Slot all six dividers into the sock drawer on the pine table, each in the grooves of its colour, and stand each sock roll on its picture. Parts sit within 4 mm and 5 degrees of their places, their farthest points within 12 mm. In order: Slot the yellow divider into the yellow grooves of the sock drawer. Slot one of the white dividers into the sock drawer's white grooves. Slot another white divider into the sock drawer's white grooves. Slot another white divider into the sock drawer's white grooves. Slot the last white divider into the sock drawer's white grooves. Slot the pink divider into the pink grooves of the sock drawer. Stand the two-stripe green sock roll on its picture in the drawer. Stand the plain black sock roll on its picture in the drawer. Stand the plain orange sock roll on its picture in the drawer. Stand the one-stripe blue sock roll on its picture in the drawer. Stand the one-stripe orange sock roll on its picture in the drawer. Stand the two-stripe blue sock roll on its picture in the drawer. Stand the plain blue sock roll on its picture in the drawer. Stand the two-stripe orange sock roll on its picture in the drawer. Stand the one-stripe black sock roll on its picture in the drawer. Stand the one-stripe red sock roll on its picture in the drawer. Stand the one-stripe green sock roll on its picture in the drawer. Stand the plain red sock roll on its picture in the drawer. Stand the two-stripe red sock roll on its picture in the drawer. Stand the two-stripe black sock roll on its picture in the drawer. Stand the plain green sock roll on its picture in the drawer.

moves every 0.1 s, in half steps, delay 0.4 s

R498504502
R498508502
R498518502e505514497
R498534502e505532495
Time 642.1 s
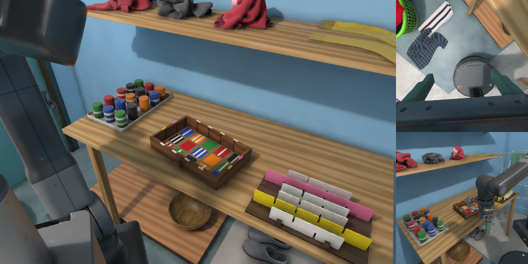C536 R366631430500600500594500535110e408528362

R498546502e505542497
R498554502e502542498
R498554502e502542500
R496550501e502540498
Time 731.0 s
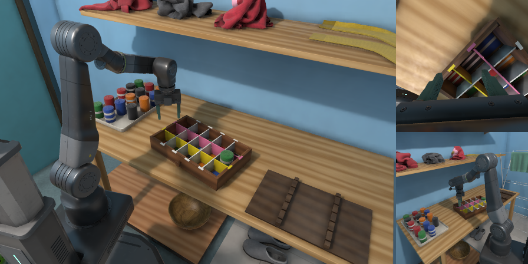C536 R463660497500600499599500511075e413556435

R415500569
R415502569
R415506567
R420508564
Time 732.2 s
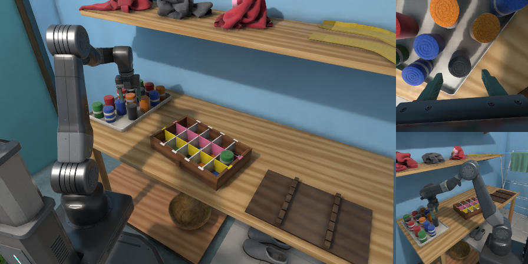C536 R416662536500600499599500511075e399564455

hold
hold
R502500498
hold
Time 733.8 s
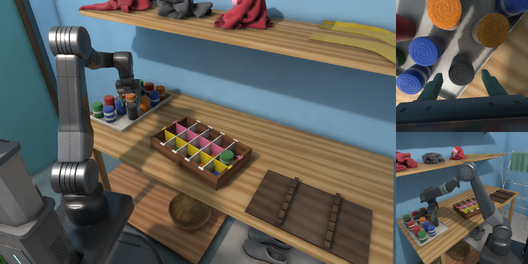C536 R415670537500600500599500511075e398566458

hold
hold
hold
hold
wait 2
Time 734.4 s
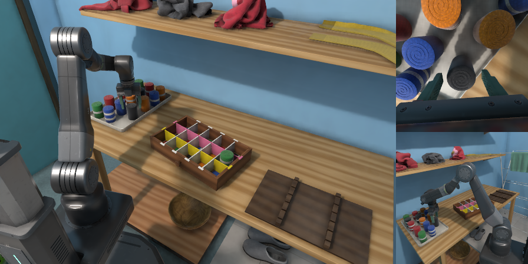C536 R415673536500600500599500511075e399567459

hold
R500486498
R503468495
R517448479
R536436461
R552438442
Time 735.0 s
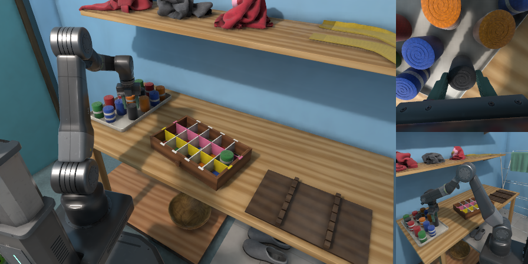C536 R415673536500600500599500511051e398567459

R563450430
R569460423
R571466422
R572474420
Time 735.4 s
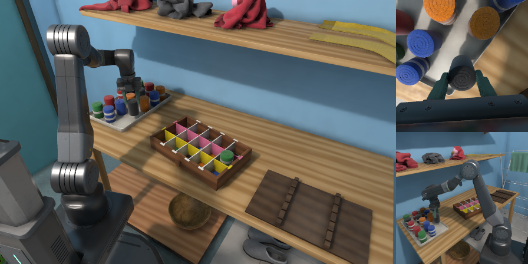C536 R421661531500600500599500511051e401561448

R572478418
R574482418
R574488418
R574492418
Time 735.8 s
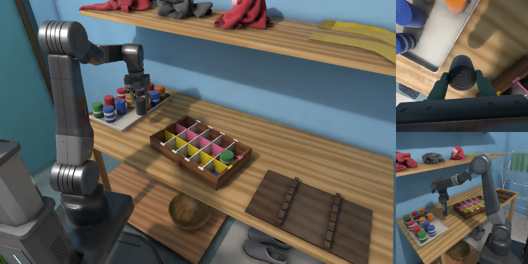C536 R434653516499600500599501511051e404556438

R574494418
R574496418
R576498419
R576502417
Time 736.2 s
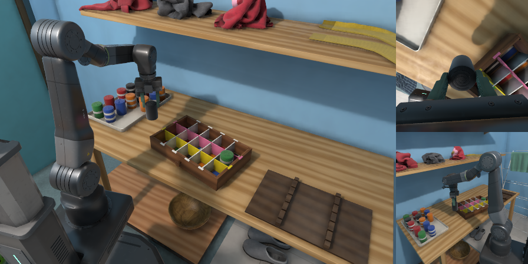C536 R450649498499600500599501511051e406553426

R576504419
R576504419
R573506422
R565508431
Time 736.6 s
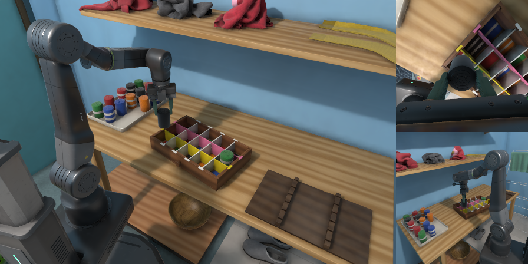C536 R466647481499600500599501511051e408552419

R552510444
R535514463
R519514480
R508510492
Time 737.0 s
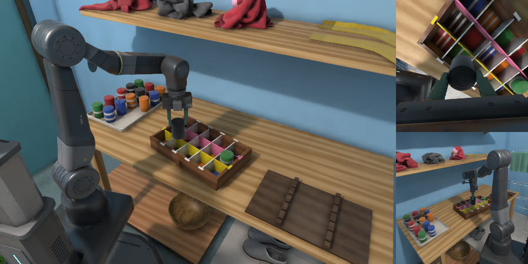C536 R482648463499600500599501511051e412552416

R502504498
hold
hold
hold
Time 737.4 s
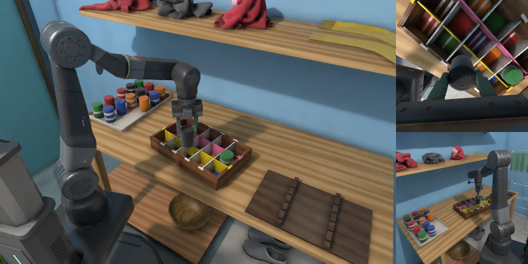C536 R490650454500600500599500511051e415553416

hold
R498502502
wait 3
R498518500
R498540500
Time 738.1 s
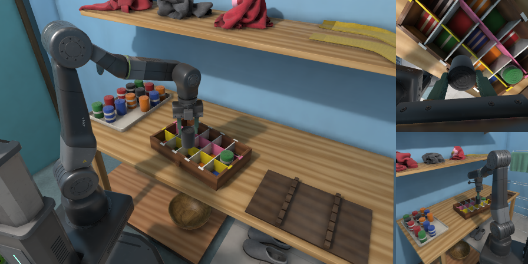C536 R490650454500600500599500511051e416553417

R500564500
R500576500
R498574500
R498562500
R498542500
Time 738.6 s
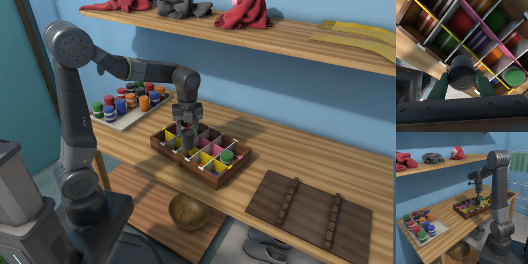C536 R490656454500600500599500511051e419554419

R500524500500500498523
R500512500
hold
hold
